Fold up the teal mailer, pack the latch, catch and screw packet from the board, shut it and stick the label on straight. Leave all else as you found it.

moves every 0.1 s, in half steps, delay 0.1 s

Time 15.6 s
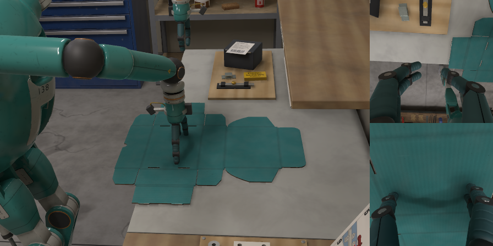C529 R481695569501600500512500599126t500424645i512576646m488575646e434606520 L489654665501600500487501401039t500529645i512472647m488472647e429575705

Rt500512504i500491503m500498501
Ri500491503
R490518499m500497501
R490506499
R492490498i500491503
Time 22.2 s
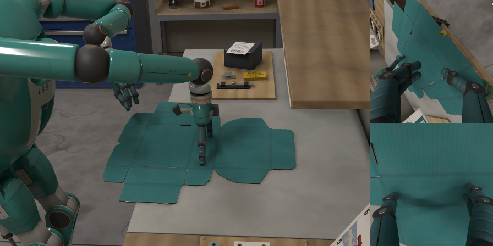C529 R501695565501600501512499599126t500424646i512574646m488574646e436615534 L445675601540579454456561566039t500529645i512472647m488472647e432636702

L477514523507486516500e492516500
Rt500513504i500491503m500494503 L483510515505490510500e496512500
L489508509502494506500
hold
Rm500494502
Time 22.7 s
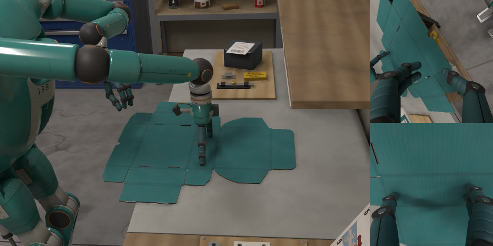C529 R500695565501600501512499599126t500425645i512574646m488574647e436615534 L440678605536584460445554564039t500529645i512472647m488472647e431638702

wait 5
L504500498
hold
L502502500
hold
L500504498500498500500
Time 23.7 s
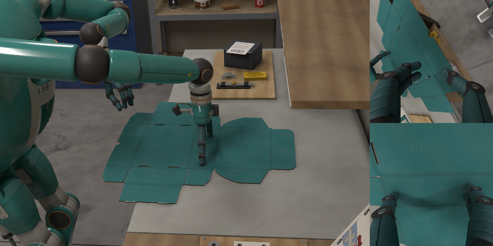C529 R500695565501600501512499599126t500425645i512574646m488574647e436615534 L441678605536584460445554564039t500529645i512472647m488472647e431638702

R492526502 L497530486496488496500
R492530502t500514504 L492560469491476489500
L488576461489470485500
Ri500492504 L490576461487470485500
L502566470491478487500
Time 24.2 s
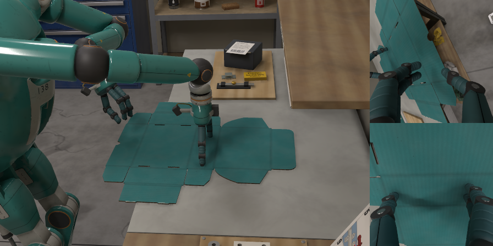C529 R500695565501600501512499599126t500424645i512574646m488574647e436616534 L439690599549578462440562550039t500529645i512472647m488472647e424658693

Rt500514505 L515552481494486492500e479536481
Ri500491503m500494502 L533526488
L545498493
L536462494
L520434497
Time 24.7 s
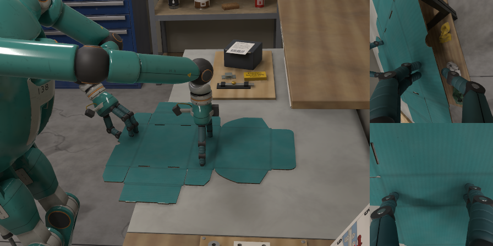C529 R501695565501600501512499599126t500424645i512574647m488574647e436616534 L445697594556574464439567542040t500529645i512472647m488472647e424660690

L514416497e537464486
L518412497e543458482
L526410496e543456480
Rt500515505 L532414494e539454482
Ri500491502 L539416492e537450482
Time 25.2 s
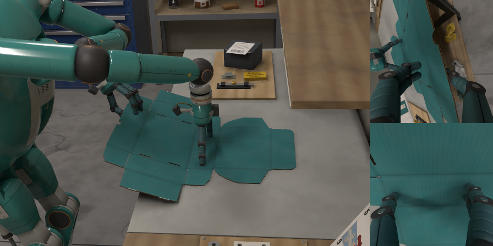C529 R501695565501600501512499599126t500424645i512574647m488574647e436616534 L450675594556574463439567542040t500530646i512472647m488472647e434649686

L547420493e535448484
L554426493500498500500e531450488
L561430492t500498500
L567436490t500497500
L565446490
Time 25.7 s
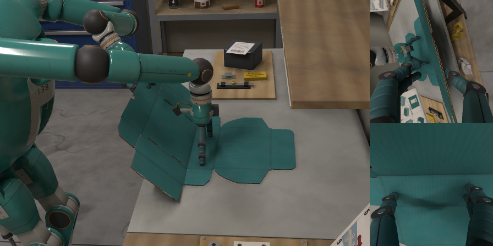C529 R500695565501600501512499599126t500424645i512574646m488574647e436616534 L463654591556574463438567541042t500531646i512472647m488472647e442636682

Ri500491504 L545466493t500496499
L516490497
L476526505
L441556511t500497499
L429576512
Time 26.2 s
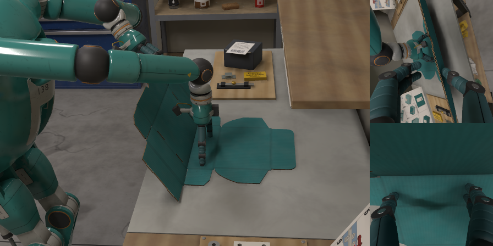C529 R500695565501600501512499599126t500425645i512574646m488574647e436616534 L466652591556574463438567541039t500528645i512472647m488472647e441637682

R492528502 L435582510
R490510501 L444590507t500499500e467554514
R488488503 L452594505
R484468503 L462598506t500500501
R480454503502502500500t500506503i500498501m500501500e498456468 L468600506t500501500
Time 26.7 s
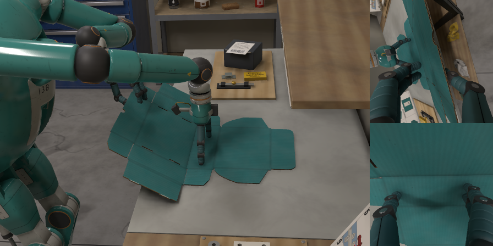C529 R499693565500600501512499599116t500435649i512568649m488570648e436612531 L450675593556574464438567541038t500527645i512472647m488472647e432652686

R462458504t500492498i500505498m500504499e494450458 L476606505t500502500
R440476506502502502500t500488496i500507497e491456449 L484606503
R419490507502504502500t500489495i500507497 L490572501500502502500
R411498509500504502500t500493497m500502499 L496528502
R427522508
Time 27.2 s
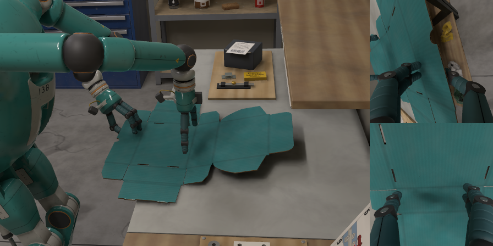C529 R484685567500600502515498599126t500427646i512573647m488573647e433600517 L445697594556574463439567542040t500529645i512472647m488472647e423661690

R456548505
R482552503
R494540502
R500528500
R500524498
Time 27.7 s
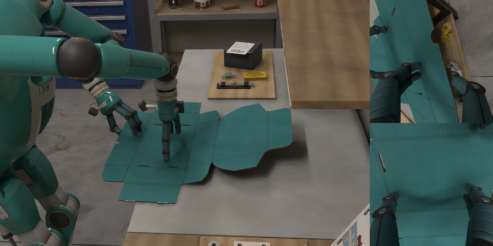C529 R476694568500600501515499599126t500425646i512574646m488574647e433605516 L446698594556574463439567542040t500529645i512472647m488472647e423660690

R500522500
R498524500
R498526498
Rt500502501
Rt500503501
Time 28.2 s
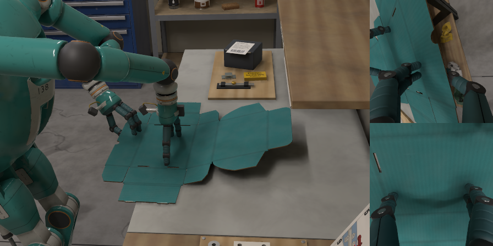C529 R477696568500600501515499599126t500423645i512574646m488574647e433606517 L445698594556574463439567542040t500529645i512472647m488472647e423660690

hold
Rt500504502
hold
Rt500505502 L504498498
L506498498
Rt500506502i500500501
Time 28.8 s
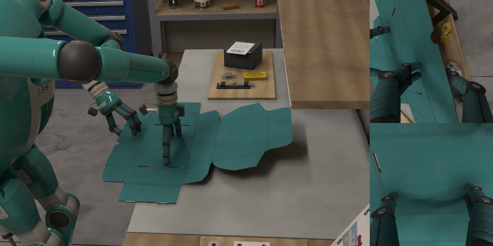C529 R477696568500600501515499599126t500423644i512574646m488574646e433606517 L445698594556574463439567542040t500529645i512472647m488472647e423661690

hold
hold
R498530498t500507503m500499500e502510506 L500478494
R498534500 L499458490498498500500
L503450490
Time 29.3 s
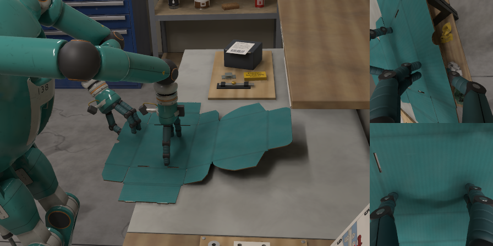C529 R477696568500600501516499599126t500423644i512574647m488574646e433605517 L445693593556574463439567541042t500531646i512472647m488472647e424660689

R498534498t500508504 L512450493t500497500e527478486
L524448495
Rt500509504 L532452496t500494500
Ri500500499 L542460500t500493499
Rt500510504 L550468505t500491499
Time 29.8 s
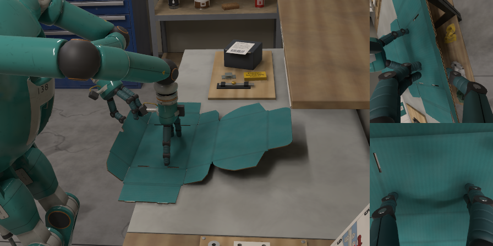C529 R477696568500600501516499599126t500423645i512574647m488574646e433606517 L450681592556574462438567541045t500534647i512472647m488472647e430654687

Rm500499501 L555478511t500490498
R496534498502500502500i500499500m500499501 L557486513t500490498
Rt500510504 L559498513t500490498
Ri500498501 L559508513t500492498
Rt500510503 L557516515t500493498e503482518
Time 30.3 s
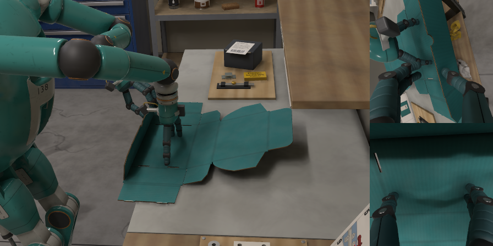C529 R477696568500600500517500599126t500424645i512575646m488575646e433605518 L463678595556574462438567541038t500527645i512472647m488472647e432648691

Rt500511503 L553522515502500498500
Ri500498502m500498502 L535520510t500497499
Rt500511504i500497502m500497502 Lt500499500
L508506502t500501501
Rt500511504 L504504504t500502501
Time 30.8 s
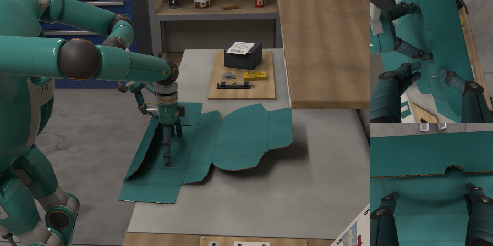C529 R477696568500600500517500599126t500424645i512575646m488575647e433606517 L469680596556574463439567541035t500524644i512472647m488472647e432646693

R496534498502498502500m500496501 L481494511t500503501
Rt500512505 L455486519t500504501
Ri500496501 L440492525
Rt500513505 L440504527t500507501i500497500m500497500
L450510527500504502500t500509500i500495500m500495500
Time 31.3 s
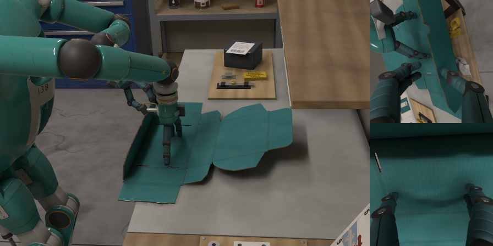C529 R477696568500600500517500599126t500424645i512575646m488575646e433606518 L458678601557574463439568541039t500528645i512472647m488472647e429648697

R494534498i500496502 L462512528498512504500t500508500
Rm500496502 L480510527498522504500t500503500
Rt500514505 L495508522498530506500e480450563
Ri500495502m500495502 L503504518496534508500
L507502518496534508500
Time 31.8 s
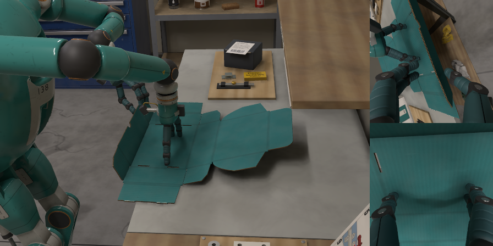C529 R477696568500600500517500599126t500424645i512575646m488575646e433605517 L452680607545575451446567552050t500534646i512467647m488467647e423639711

Rt500514505 L505502518496534508500
L505504518496534506500
Rt500515505 L507504518496534506500
Rm500494502 L507502518496536508500
Ri500494503 L507502518494536508500
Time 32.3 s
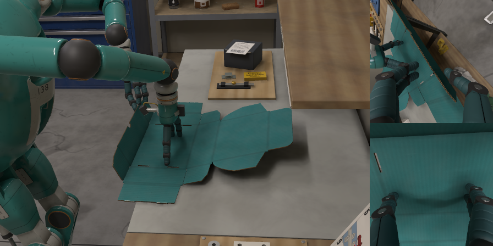C529 R477696568500600500517500599126t500424645i512575646m488575646e433605517 L452680612522575437462566565050t500534646i512467647m488467647e420624720

L507502518494534508500
L507502518496534506500
Rt500516505 L505502518496534506500e504484498
Ri500493502 L505504518496536508500e504498496
Rm500494502 L505502514496534506500e504512494
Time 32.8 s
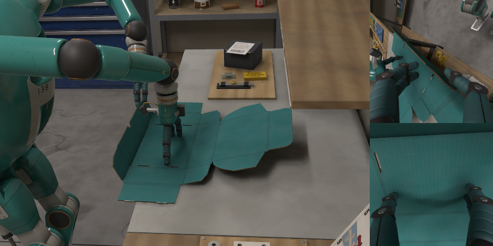C529 R477695568500600500517500599126t500424645i512575647m488575646e433605518 L453681618498572431479567571050t500534646i512467647m488467647e420618721

L502502506496522504500e504512496
hold
L502502500
hold
Rt500517505i500492503m500493503
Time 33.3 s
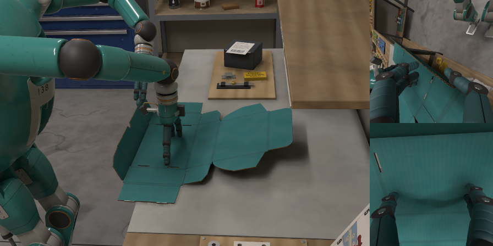C529 R477696568500600500517500599126t500424645i512575646m488575646e434605517 L453681619490571430485568572050t500534646i512467647m488467647e421619721

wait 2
L502504500
Ri500491503
Rt500518506
hold
Rm500492503
L516500499
Ri500491504 L536494498500502502500
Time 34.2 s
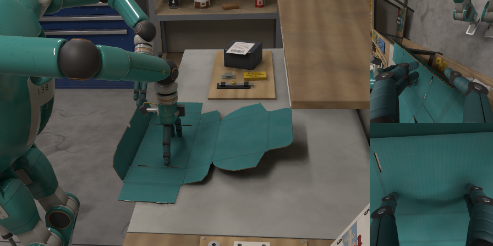C529 R477696568500600500517500599126t500424645i512575646m488575646e433605517 L453681619490571431485568572050t500534646i512467647m488467647e421619720

L551488491
Rt500519506 L553484483500502500500
L548482473
Ri500490503 L538484462
L531488454
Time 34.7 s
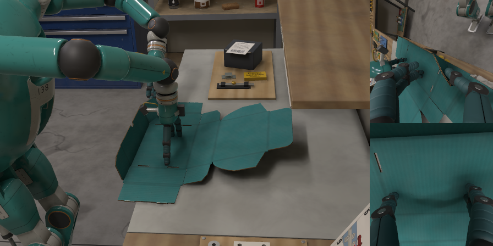C529 R477695568500600500517500599126t500424645i512575647m488574646e433605517 L465676613489571431486568572051t500536646i512467647m488467647e428621713

Rm500492503 L519492449t500497499
L509496446e528500466
L499500446e524500467
Rt500520506 L487506449t500497500e520502471
L475512454
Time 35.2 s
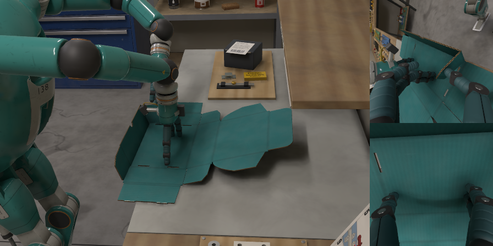C529 R477695568500600500517500599126t500424645i512574646m488574646e433605518 L465675599489571431486568572050t500534645i512467647m488467647e435622704

L466516462
L462518472
L467516484
Ri500489504 L484510495
Rm500491503
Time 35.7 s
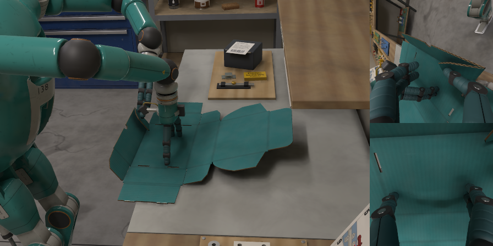C529 R477695568500600500517500599126t500424645i512574646m488574646e433605518 L457678593489571430486568572048t500532645i512467647m488467647e436624702

Lt500501500
L508488502
L514462509
L525446515t500510500i500492500m500492500
L539450520500498498500t500517500i500487500m500487500
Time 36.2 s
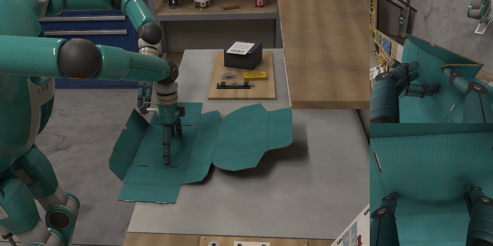C529 R477695568500600500517500599126t500424645i512574646m488574646e433605518 L459671595489571430486568572051t500535645i512466647m488466647e436620704

L560468530498494494500t500514500e495478514
L586486541498490492500t500507500e493488514
L603500550499488490500t500501500e493500510
L611506555499486488500t500499500e496508504
L613510557499486486500e498510500
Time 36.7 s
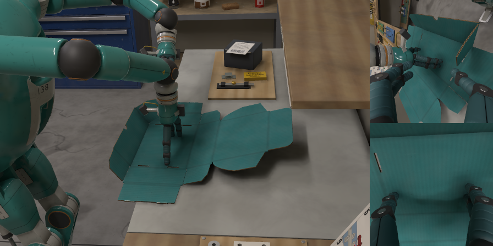C529 R477695568500600500517500599126t500424645i512574646m488574646e433605517 L482667607501571429485570570075t500547645i512455647m488455647e434618706

Ri500489504 L615510555497486486500e504512492
L613518549499488488500
L608532538499488490500
Rt500521506 L599550520498492492500
L588572503500496496500
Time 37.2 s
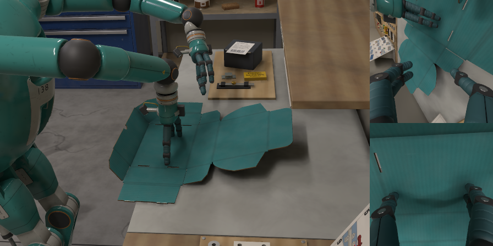C529 R477695568500600500517500599126t500424645i512574647m488574646e433605517 L510673618516568429486573567075t500547645i512455647m488455647e438625699

Ri500488504 L564578494
L537568492
L514546497
L506524498
hold
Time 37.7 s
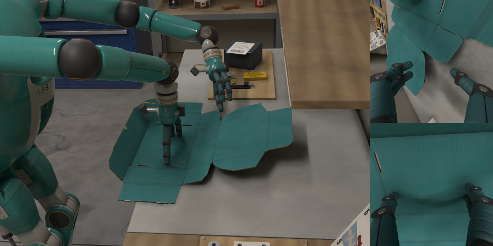C529 R477695568500600500517500599126t500424645i512574647m488574646e433605517 L519687617516568429485573567075t500547645i512455647m488455647e441633686

Rt500521507
hold
L501502488
Rm500491504 L500502468e507494490
Rt500520506 L499502450e509494482
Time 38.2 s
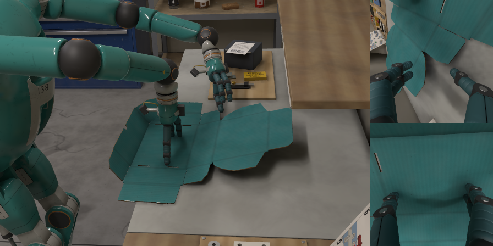C529 R477695568500600500517500599126t500425646i512574647m488574647e433605517 L518687614516569429485573567075t500547645i512455647m488455647e442633685

L497500446e507498480
Ri500488504m500491503 L492496459e502498492
Rt500519506 L483488479e495492516
L473480486498500502500e492488530
L467474482t500497500
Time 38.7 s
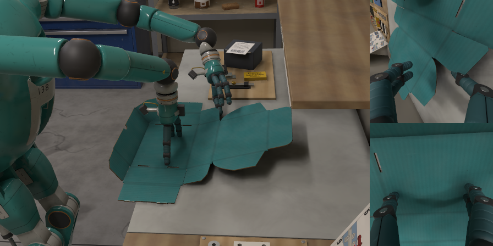C529 R477695568500600501516499599126t500424646i512574647m488574647e433605517 L516683608518569430487572568077t500549645i512455647m488455647e443630686

Rt500519505 L464472472t500497501
L462476464t500497501
Rm500492502 L474478462
L484476461t500498500
L489486455
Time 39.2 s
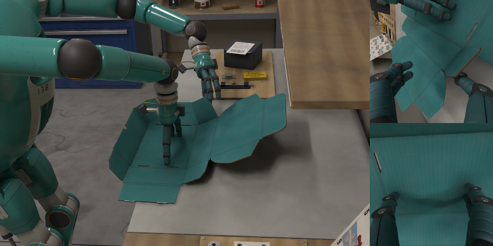C529 R477695568500600501516499599126t500424645i512574647m488573647e433605517 L508676599517568429486573567075t500547646i512455647m488455647e442626689

L493496451
Rt500519506 L497510450
Ri500489503m500493503 L501520452t500498500e512502465
L502528458
L508532466
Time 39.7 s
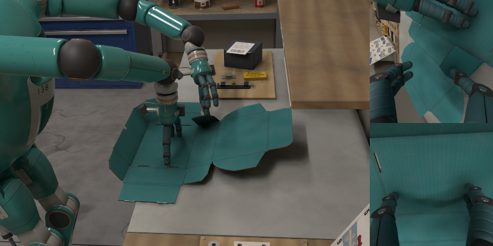C529 R477695568500600501516499599126t500424645i512574646m488574647e433605517 L507677587517568429486573567074t500546646i512455647m488455647e445626681

L507530478
L505516490
L504506498t500501500
hold
Ri500490504 L504490502
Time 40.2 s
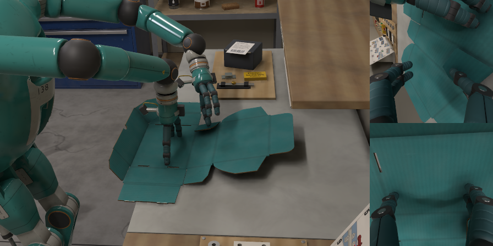C529 R477695568500600500516499599126t500424645i512574646m488574647e433605517 L507681584517568429486573567073t500545646i512455647m488455647e446628678

Rm500493502 L502464506
L501444510t500501500
L499440512t500501500
L491454521t500509500i500492500m500492500
Rt500518506m500494503 L480468537502502500500t500511500i500490500m500490500
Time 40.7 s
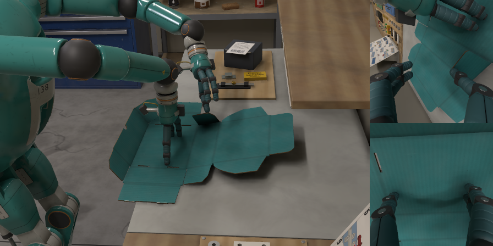C529 R477695568500600500516500599126t500425645i512574647m488574646e433605517 L506668587517568429486573567077t500548646i512453647m488454647e445621684

L465488556504504502500e478478563
L449506577504506502500e465484580
L441520589504506502500e453490587
L436524592504508502500e447494587
L436522592504508502500e443492581
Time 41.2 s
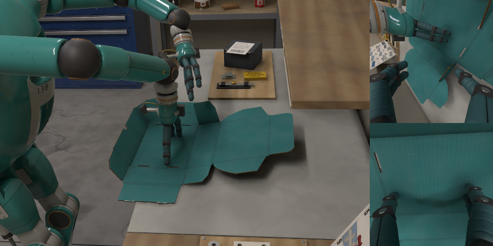C529 R477695568500600500516500599126t500425646i512574647m488574647e433605517 L492668608514571430489571570094t500557646i512445647m488445647e436617705

Rm500494502 L436526594504508502500e437490576
L440522593504506502500
Rt500517505 L438524593506506502500
Ri500490503 L443532587504506502500
L456544576504506502500
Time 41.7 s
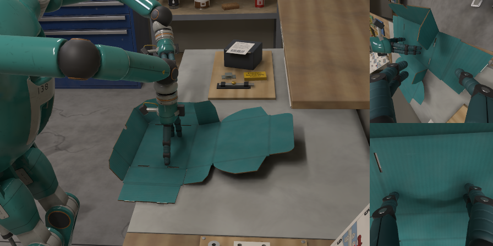C529 R477695568500600500516500599126t500425646i512574647m488574647e433605518 L475675633510574433492568573094t500557646i512445647m488445647e418613723

L473562556
Rm500494501 L492578538
L503582520e500536496
Ri500491503 L504570506500502500500e509532490
L502550492
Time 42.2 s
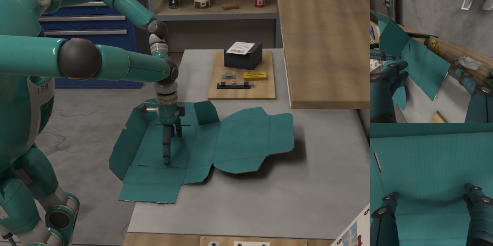C529 R477695568500600500516500599126t500424645i512574646m488573646e433605517 L471693643508574433494567574094t500557646i512445647m488445647e414620725

Rm500495502 L499530478
L500512466
L496504460
Rm500495503 L498502468
L501502484
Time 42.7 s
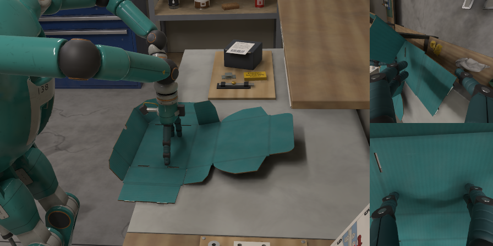C529 R477695568500600500516500599126t500425645i512574646m488574646e433605518 L470697635508574434494567574094t500557646i512445647m488445647e417623722

hold
Rt500516505i500491504
hold
L502490500498500502500
L502466500494502500500
L502446500490504499500
